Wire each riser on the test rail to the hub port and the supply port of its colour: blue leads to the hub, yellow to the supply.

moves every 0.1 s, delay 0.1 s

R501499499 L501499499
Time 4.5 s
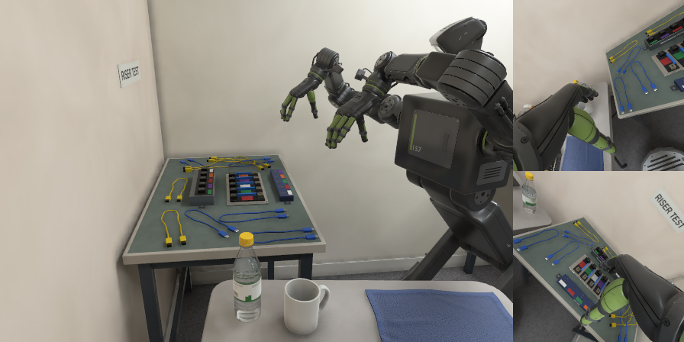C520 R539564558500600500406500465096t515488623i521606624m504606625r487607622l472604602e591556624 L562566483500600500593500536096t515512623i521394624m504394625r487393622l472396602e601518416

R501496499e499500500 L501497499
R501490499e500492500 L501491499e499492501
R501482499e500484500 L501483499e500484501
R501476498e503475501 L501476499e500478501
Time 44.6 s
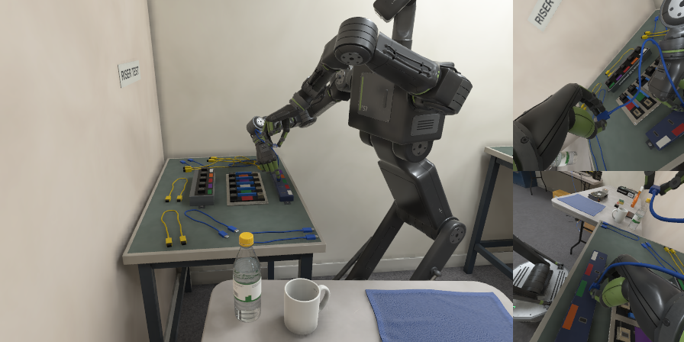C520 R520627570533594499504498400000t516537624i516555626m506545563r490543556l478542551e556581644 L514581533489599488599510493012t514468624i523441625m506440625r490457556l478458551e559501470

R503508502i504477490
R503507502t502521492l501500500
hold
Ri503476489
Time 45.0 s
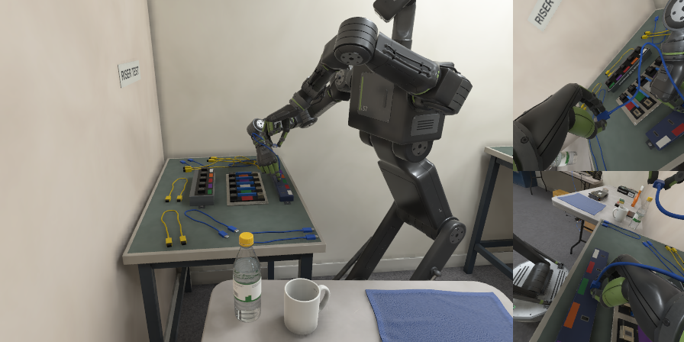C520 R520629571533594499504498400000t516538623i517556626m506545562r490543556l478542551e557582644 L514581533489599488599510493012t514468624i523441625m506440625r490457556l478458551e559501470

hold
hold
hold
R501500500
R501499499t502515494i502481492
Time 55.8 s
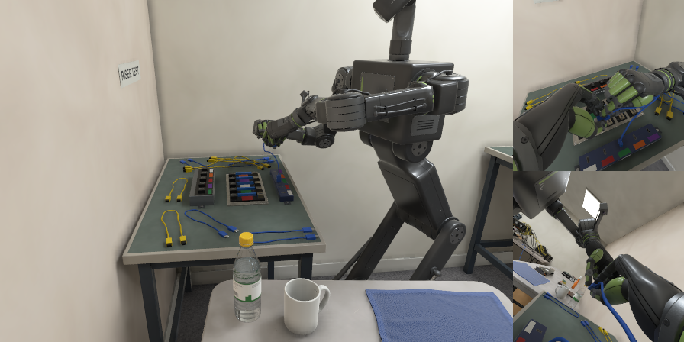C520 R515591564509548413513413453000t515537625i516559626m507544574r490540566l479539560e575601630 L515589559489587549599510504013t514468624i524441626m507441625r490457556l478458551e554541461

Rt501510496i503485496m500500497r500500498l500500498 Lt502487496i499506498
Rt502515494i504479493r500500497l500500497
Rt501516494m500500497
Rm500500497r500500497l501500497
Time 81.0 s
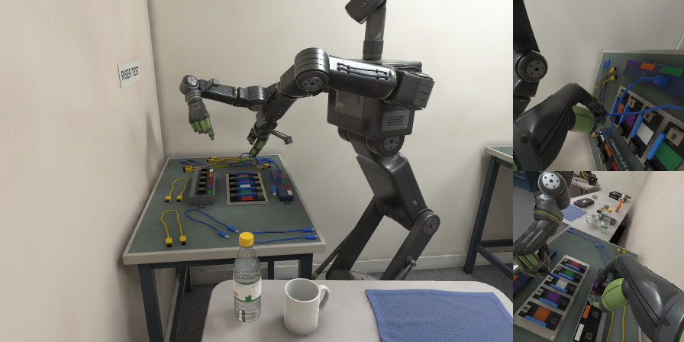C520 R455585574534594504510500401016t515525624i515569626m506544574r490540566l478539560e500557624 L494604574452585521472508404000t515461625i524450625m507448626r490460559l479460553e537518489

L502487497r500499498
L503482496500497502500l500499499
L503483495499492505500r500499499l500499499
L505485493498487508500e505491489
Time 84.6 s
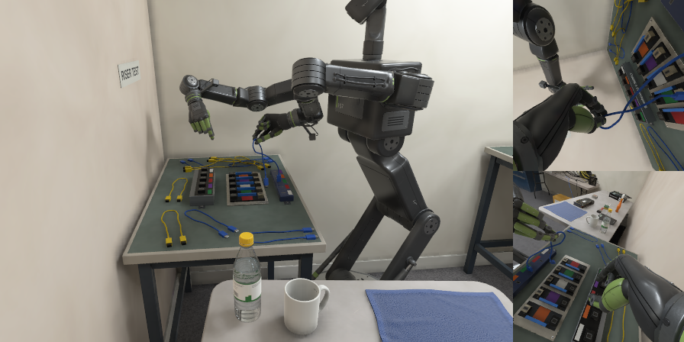C520 R455585574534594504510500401016t515525624i515569626m506544574r490540566l478539560e500558624 L499585556424548455553504415000t515461625i524450625m507448626r490457556l478459551e536523492

hold
hold
hold
hold
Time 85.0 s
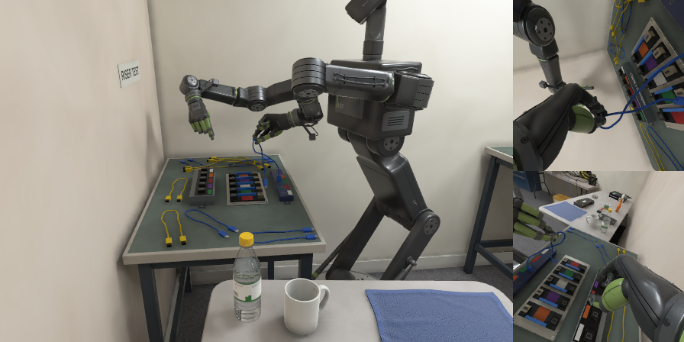C520 R455585574534594504510500401016t515525624i515569626m506544574r490540566l478539560e500558624 L499585556424548455553504415000t515461625i524450625m507448626r490457556l478459551e536523492

hold
hold
hold
hold
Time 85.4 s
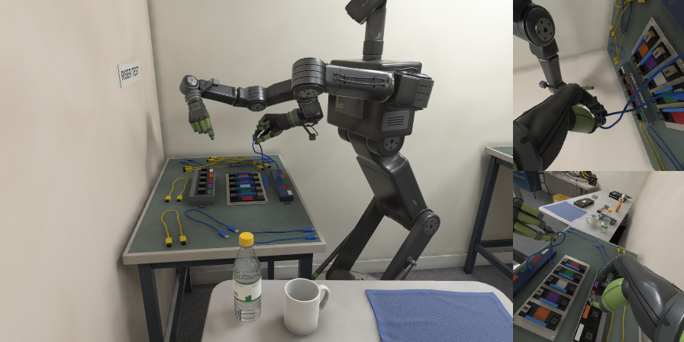C520 R455585574534594504510500401016t515525624i515569626m506544574r490540566l478539560e500558624 L499585556424548455553504415000t515461625i524450625m507448626r490457556l478459551e536523492

hold
hold
hold
hold
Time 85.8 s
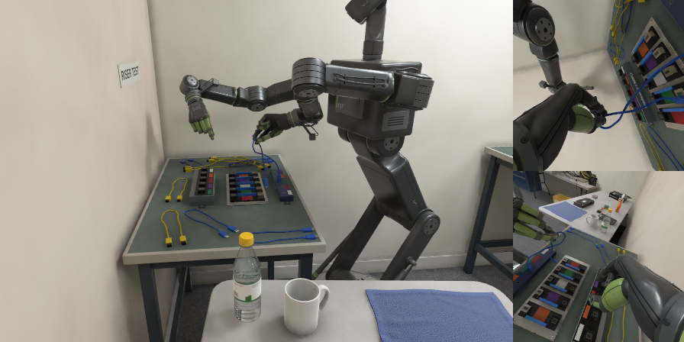C520 R455585574534594504510500401016t515525624i515569626m506544574r490540566l478539560e500558624 L499585556424548455553504415000t515461625i524450625m507448626r490457556l478459551e536523492

hold
hold
hold
hold
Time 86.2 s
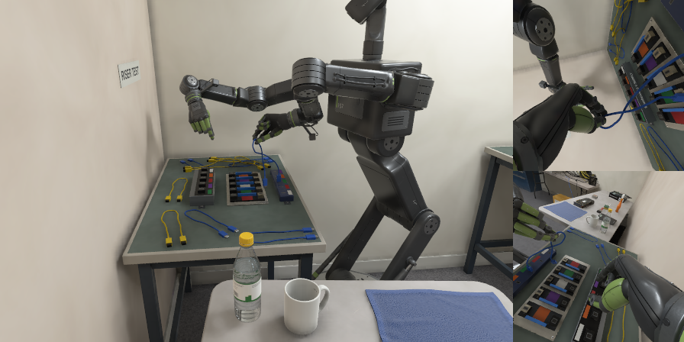C520 R455585574534594504510500401016t515525624i515569626m506544574r490540566l478539560e500558624 L499585556424548455553504415000t515461625i524450625m507448626r490457556l478459551e536523492

hold
hold
hold
hold
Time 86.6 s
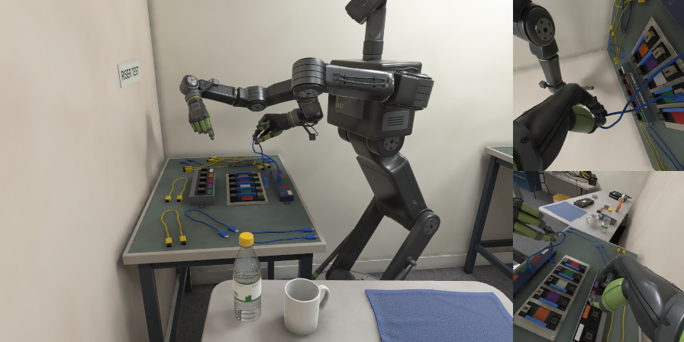C520 R455585574534594504510500401016t515525624i515569626m506544574r490540566l478539560e500558624 L499585556424548455553504415000t515461625i524450625m507448626r490457556l478459551e536523492

hold
hold
hold
hold
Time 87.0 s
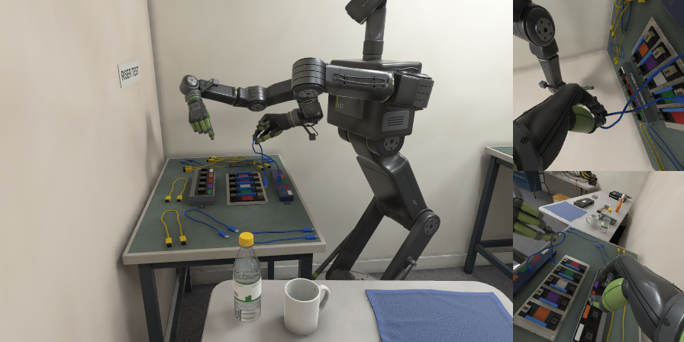C520 R455585574534594504510500401016t515525624i515569626m506544574r490540566l478539560e500558624 L499585556424548455553504415000t515461625i524450625m507448626r490457556l478459551e536523492

hold
hold
hold
hold
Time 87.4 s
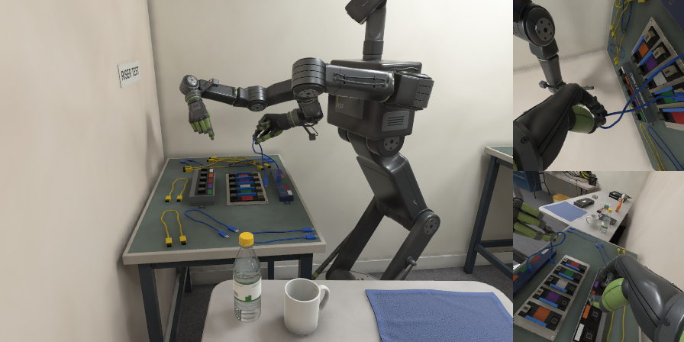C520 R455585574534594504510500401016t515525624i515569626m506544574r490540566l478539560e500558624 L499585556424548455553504415000t515461625i524450625m507448626r490457556l478459551e536523492

hold
hold
hold
hold
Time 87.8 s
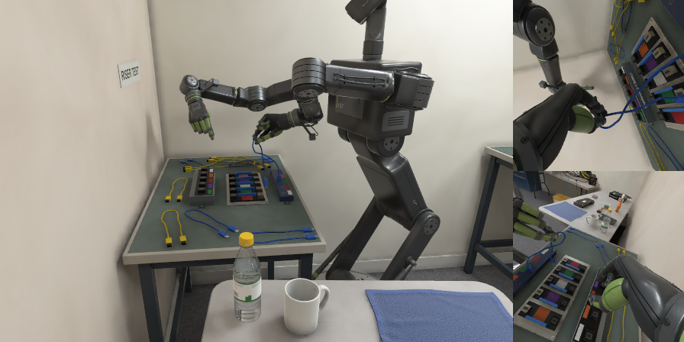C520 R455585574534594504510500401016t515525624i515569626m506544574r490540566l478539560e500558624 L499585556424548455553504415000t515461625i524450625m507448626r490457556l478459551e536523492

hold
hold
hold
hold
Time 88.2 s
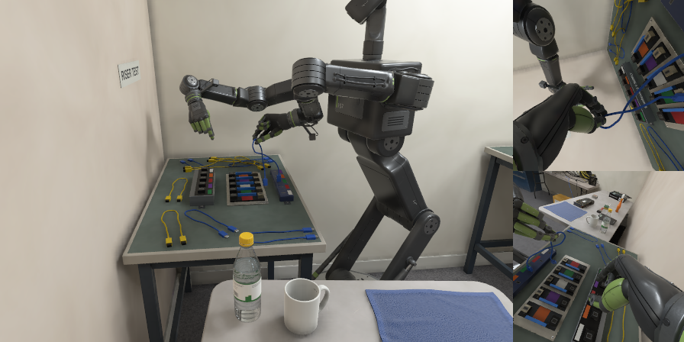C520 R455585574534594504510500401016t515525624i515569626m506544574r490540566l478539560e500558624 L499585556424548455553504415000t515461625i524450625m507448626r490457556l478459551e536523492

hold
hold
hold
hold
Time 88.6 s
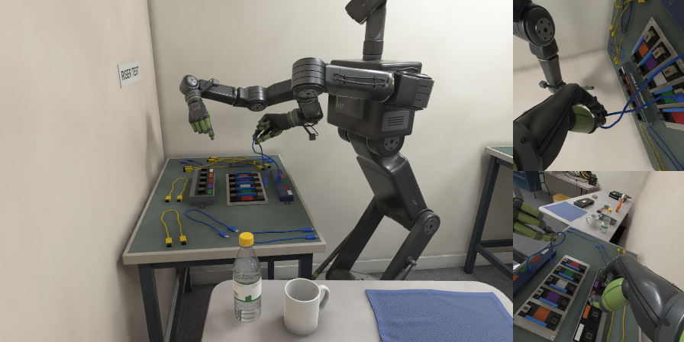C520 R455585574534594504510500401016t515525624i515569626m506544574r490540566l478539560e500558624 L499585556424548455553504415000t515461625i524450625m507448626r490457556l478459551e536523492

hold
hold
hold
hold
